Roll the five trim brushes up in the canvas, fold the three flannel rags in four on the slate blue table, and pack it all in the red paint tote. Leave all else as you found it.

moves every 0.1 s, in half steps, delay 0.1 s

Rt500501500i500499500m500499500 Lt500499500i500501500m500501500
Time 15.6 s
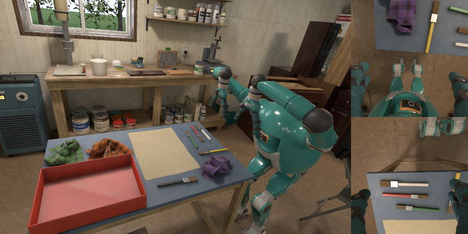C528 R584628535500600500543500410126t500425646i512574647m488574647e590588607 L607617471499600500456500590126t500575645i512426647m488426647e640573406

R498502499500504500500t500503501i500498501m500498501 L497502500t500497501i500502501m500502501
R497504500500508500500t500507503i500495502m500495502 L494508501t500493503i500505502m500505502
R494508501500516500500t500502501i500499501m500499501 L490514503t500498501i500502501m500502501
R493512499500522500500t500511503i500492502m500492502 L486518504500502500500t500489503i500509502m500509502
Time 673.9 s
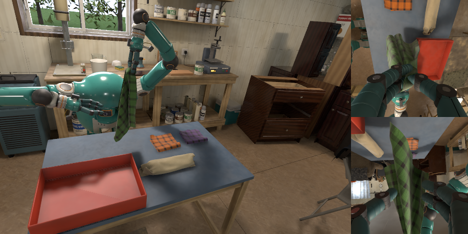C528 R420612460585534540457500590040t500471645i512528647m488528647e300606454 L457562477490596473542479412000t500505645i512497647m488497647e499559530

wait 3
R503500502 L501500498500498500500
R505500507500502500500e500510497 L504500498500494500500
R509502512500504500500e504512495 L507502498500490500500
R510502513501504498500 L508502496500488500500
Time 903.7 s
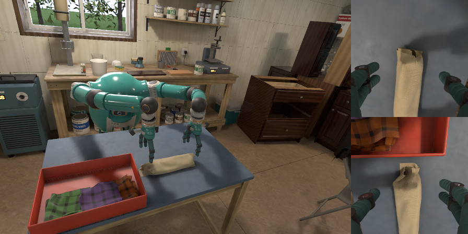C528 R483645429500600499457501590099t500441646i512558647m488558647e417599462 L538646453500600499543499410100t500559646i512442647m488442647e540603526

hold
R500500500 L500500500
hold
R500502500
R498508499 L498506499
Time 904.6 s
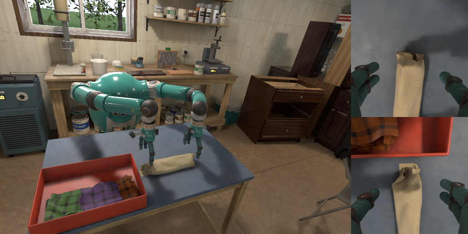C528 R483649429500600500457500590101t500441646i512558647m488559646e416601461 L539651453500600500543500410101t500560646i512442647m488442647e541606526

R497532498m500499500 L501532498t500499500i500499500m500499500
R498532496 L501530498m500500499
R498532496 L498530499
R497532498e491512493 L498528499i500500499
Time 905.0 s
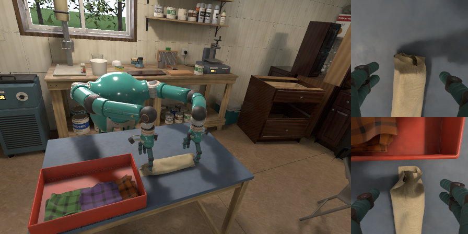C528 R482656429500600500457500590100t500441646i512558647m488558646e415604460 L539657453500600500543500410101t500559646i512441647m488442647e541608526

R498532499e492510494 L500528500
R498532499e497512495 L500528500e502504501
R500532500 L502526501m500500501e503506505
R500532500 L500522500e502504501
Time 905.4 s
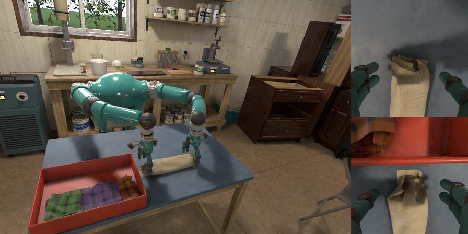C528 R482662428500600500457500590100t500441646i512558647m488558646e414607458 L539663453500600500543500410100t500559646i512442646m488442646e542611527

R500534500 L499526502e502510501
R501522498 L498516499t500501500
R499524502 L500518500
hold
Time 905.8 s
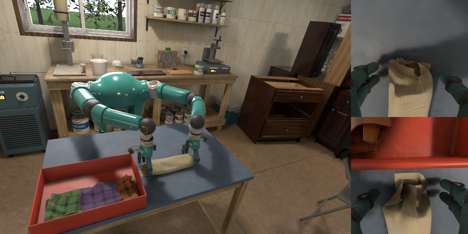C528 R482669428500600500457500590100t500441646i512558647m488558646e413611458 L539667453500600500543500410101t500559646i512442646m488442647e542612527

R500502500 L500502500
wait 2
R500502500 L500502500
hold
R500502500 L500502500
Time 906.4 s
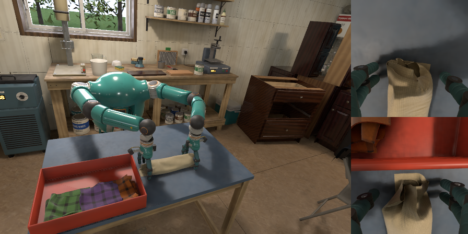C528 R482670428500600500457500590100t500441646i512558647m488558646e413611457 L539668453500600500543500410101t500560646i512442646m488442647e542613527

hold
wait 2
R500502500
L500502500
R500502500
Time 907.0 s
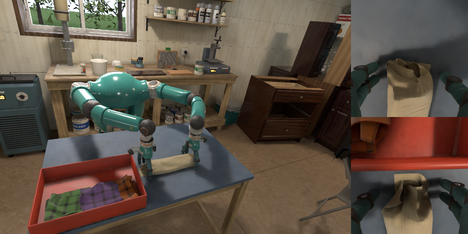C528 R482670428500600500457500590100t500441646i512558647m488558646e413611457 L539668453500600500543500410101t500560646i512442646m488442647e542613527

hold
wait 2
R500502500 L500502500
hold
R500502500
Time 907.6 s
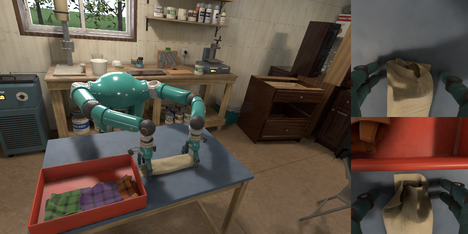C528 R482670428500600500457500590100t500441646i512558647m488558646e413612457 L539669453500600500543500410101t500560646i512442646m488442647e542613527

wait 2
L500502500
Lt500499499
R500502500
hold
R500502500 L500502500
hold
Lm500500499
Lt500500501
Rt500503500i500497500m500497501 Lt500497501i500503500m500503500
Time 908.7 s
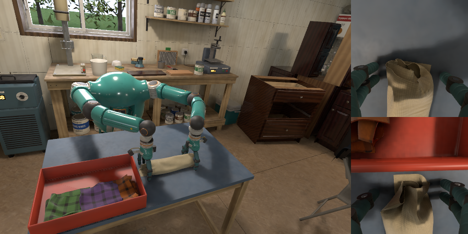C528 R482671428500600500457500590100t500441646i512558647m488558646e413612457 L539669453500600500543500410101t500559645i512442646m488442647e542613527

Rt500506500m500494501 Lt500494502i500505501m500504501
Rt500515501i500490501m500487501 Lt500483501i500512501m500512501
R500498500t500518500i500487501m500485501 Lt500480501i500514501m500514501
Rt500524498i500481500m500480499 L502502501t500473498i500519500m500519500
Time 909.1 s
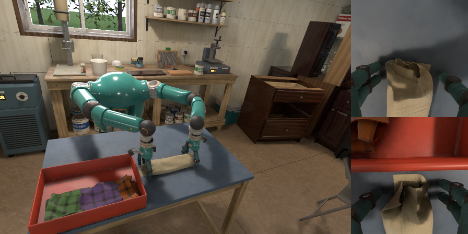C528 R482671428500600500457500590084t500450647i512552647m488550647e413612457 L539668453500600499543499410085t500552646i512450647m488449647e542613527

Rt500520497i500483499m500483499 Lt500477497i500517499m500516499
Rt500514497i500486498m500489498 Lt500484497i500513498m500513498
Rt500482500i500511499m500514500 Lt500487497i500515497m500516497
Ri500515500 Lt500495500i500509499m500509499
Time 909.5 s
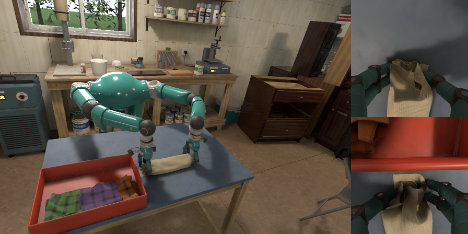C528 R482671428500600500457500590044t500472644i512535647m488532646e413612457 L539669453500600500543500410045t500528644i512467646m488466646e542613527

Rt500481501 Lt500503502i500502501m500502501
Li500499502
Lt500504502m500499501
hold
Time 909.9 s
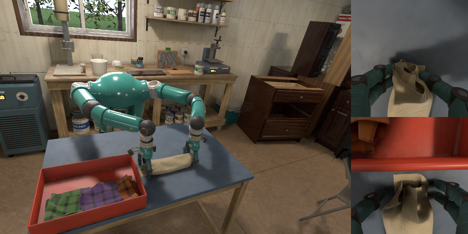C528 R482671428500600500457500590081t500450645i512549647m488549647e413612457 L539669453500600500543500410035t500525644i512473646m488473646e542613527

hold
Rt500506500i500495500m500495500 Li500501500m500501500
hold
Ri500495500m500495500 Lt500501500
Rt500503500i500498500m500498500
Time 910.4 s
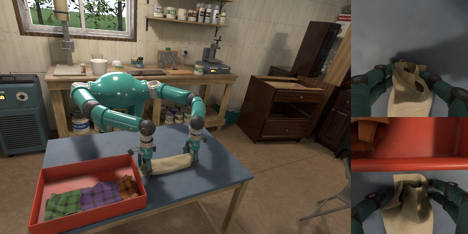C528 R482671428500600500457500590073t500455645i512545647m488545647e413612457 L539668453500600500543500410036t500526645i512474647m488473646e542613527

Rt500511500i500492500m500492500
Rt500501500i500496500m500496500
Rt500499500i500499500m500499500
Rt500497500i500501500m500501500
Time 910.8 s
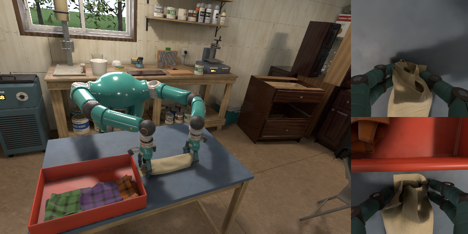C528 R482671428500600500457500590063t500460646i512540647m488540647e413612457 L539668453500600500543500410036t500526645i512474647m488473646e542613527

Rt500501500i500499500m500499500
Rt500507500i500495500m500495500
Rt500501500i500499500m500499500
Rt500508499i500493499m500493499
Rt500501500i500499500m500499500
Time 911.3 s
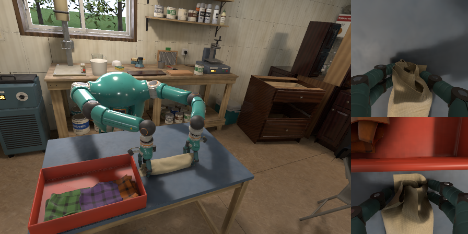C528 R482671428500600500457500590059t500462646i512538647m488538647e413612457 L539668453500600500543500410036t500526645i512474647m488473646e542613527

Rt500505500i500496500m500496500
Rt500501500m500497500
Rt500506499i500495499m500495499
Rt500503500i500496500m500497500
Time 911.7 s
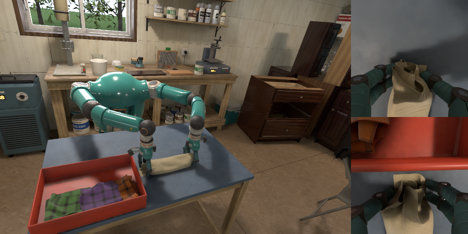C528 R482671428500600500457500590049t500467645i512534646m488533646e413612457 L539668453500600500543500410036t500526645i512474647m488473646e542613527

Rt500505500i500496500m500497500
Rt500512498i500491499m500491499
Rt500502500i500499500m500498500
Rt500505499i500495499m500495499
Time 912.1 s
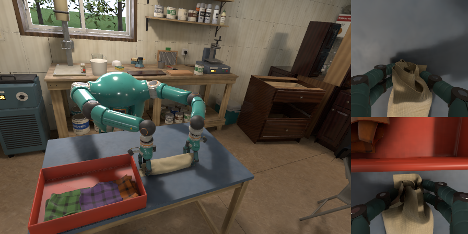C528 R482671428500600500457500590035t500475644i512527646m488528646e413612457 L539668453500600500543500410036t500526645i512474647m488473646e542613527

Rt500508498i500492499m500492499
Rt500511497i500491498
Rt500514496i500488498m500488498
Rt500508499i500493499m500493499
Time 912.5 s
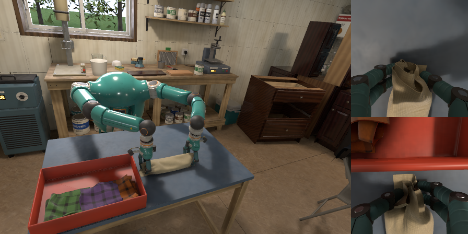C528 R482671428500600500457500590016t500485642i512518644m488519645e413612457 L539668453500600500543500410036t500526645i512474647m488473646e542613527

Rt500502501i500497500m500496500
Rt500498502i500500501
Rt500497502m500500501
Rt500497502i500501501m500501501
Rt500497502i500502501m500502501
Rt500497501
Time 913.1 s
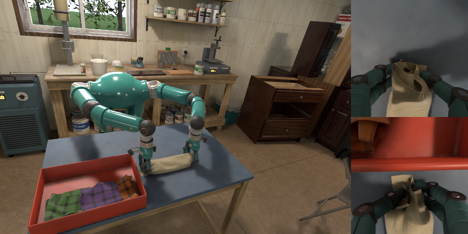C528 R482671428500600500457500590015t500484644i512517645m488517646e413612457 L539668453500600500543500410036t500526645i512474647m488473646e542613527

Rt500502500i500498500m500498500 Lt500497500i500503500m500503500
R500498500t500510496i500492498m500492498 Lt500490497i500509498m500509498
Rt500518492i500486495m500486495 L500500500t500482494i500515496m500515496
Rt500518491i500485494m500485494 Lt500478491i500518494m500518494
Rt500513494i500488496m500487496 Lt500483493i500514495m500515495
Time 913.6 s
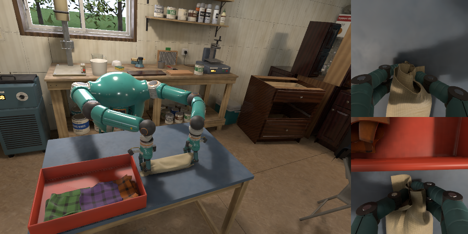C528 R482670428500600500457500590000t500494641i512510644m488510644e413612457 L539669453500600500543500410012t500513641i512485644m488483644e542613527

Rt500513494m500489496 Lt500489497i500510497m500511497
Ri500488496m500489496 Li500508498m500509498
Rt500514493i500487495m500488495 Lt500492498i500508498
Lt500491496i500510497m500510497
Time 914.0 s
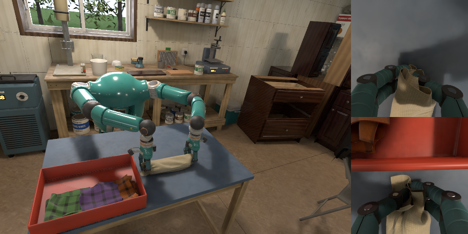C528 R482670428500600500457500590000t500494642i512509645m488509644e413611457 L539668453500600500543500410000t500505639i512492643m488491643e542613527

Lt500490496m500511497
Rt500515492i500487494m500487495 Li500511496m500511496
Lt500489495i500511496m500511496
Ri500486494 Lt500488494i500512495m500512495
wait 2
Li500513495
